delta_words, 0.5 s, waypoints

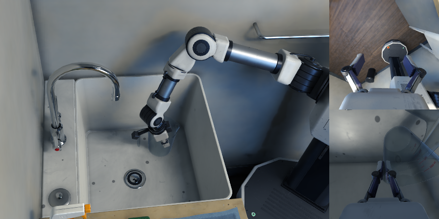R 144 1403 970, 32 94 13, -24 -5 97, 5. L 694 930 323, 0 100 0, -81 0 59, 96. Camera 2069, 8 77 63, 100 -10 0

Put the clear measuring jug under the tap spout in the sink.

R left 35 up 22 near 38 ccw 8 close 5 L near 1 tipaway 0
